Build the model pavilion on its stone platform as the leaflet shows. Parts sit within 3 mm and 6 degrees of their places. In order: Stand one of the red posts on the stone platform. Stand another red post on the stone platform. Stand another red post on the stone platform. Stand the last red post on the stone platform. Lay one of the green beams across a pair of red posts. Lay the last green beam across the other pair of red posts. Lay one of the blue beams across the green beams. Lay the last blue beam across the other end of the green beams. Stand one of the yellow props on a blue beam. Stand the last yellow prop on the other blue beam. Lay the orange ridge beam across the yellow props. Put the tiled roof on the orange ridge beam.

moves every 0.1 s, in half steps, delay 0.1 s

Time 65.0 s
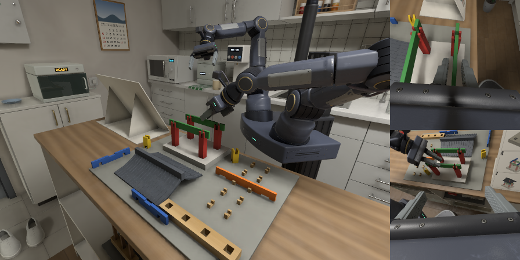C523 R505522491483566426410519538110e587473563 L508562427445569548566500575023e605510358

L520452433
L494478415501500502500
L476498401
L469508398e497548480
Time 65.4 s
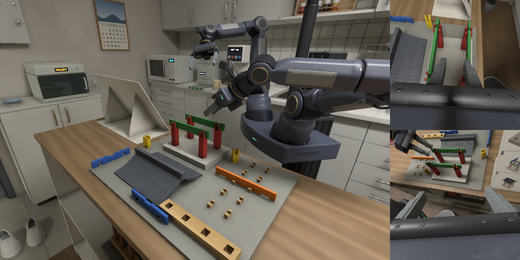C523 R505522491483566426410519538110e587473563 L507556408444568548566500575032e613521353

L469512403500500500500e490542484
L467514403e482540486
L465518404
L463520404501500502500
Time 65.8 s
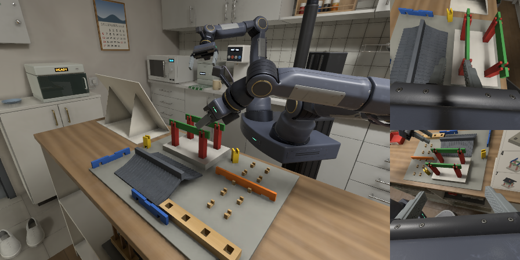C523 R505522491483566426410519538110e587473563 L501559389445568549566500575032e611528350

L463520406
L463522406
L462524409
L460526409501498502500
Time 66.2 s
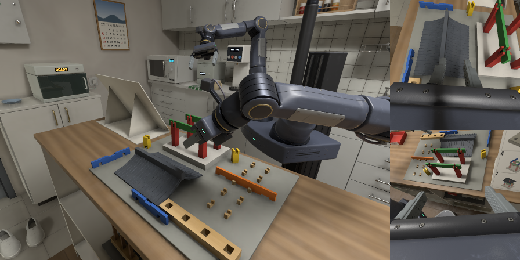C523 R505522491483566426410519538110e587473563 L491565365444567549566500575032e600539348

L458528410
L456532410
L456536418
L454542427
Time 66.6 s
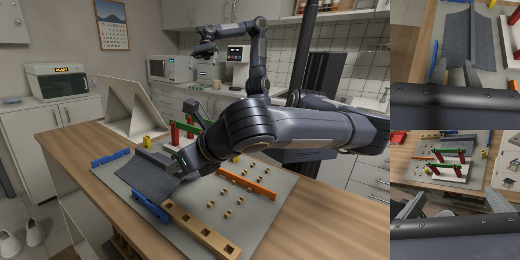C523 R505522491483566427410519538110e587473563 L483571348444566550566500575032e589544348

L460542448
L467540478
L481526497
L494510502
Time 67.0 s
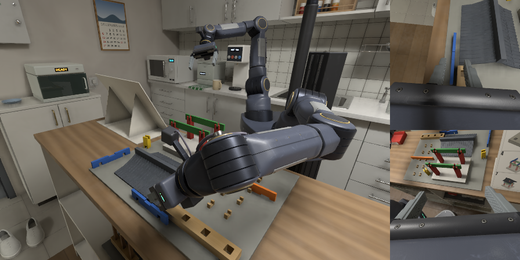C523 R505522491483566427410519538110e587473563 L474581339444566550566500575032e573550353

L501500502501500502500
L501496502
hold
hold
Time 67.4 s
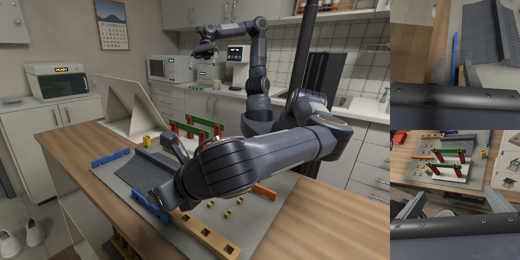C523 R505522491483566426410519538110e587473563 L474582339443565550566500575032e572550353

hold
hold
L502496501
hold
L501496504
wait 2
L494512508
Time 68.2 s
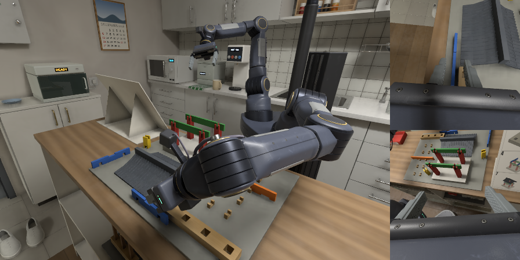C523 R505522491483566426410519538110e587473563 L474581339443565550566500575032e572550353

L486528516
L481540522
L479540522
L482534519
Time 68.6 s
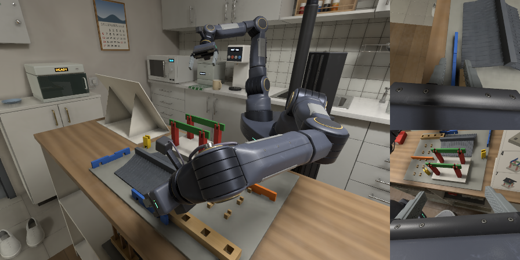C523 R505522491483566426410519538110e587473563 L471587341443565550566500575032e571553354

L488526516
L494512510
hold
hold
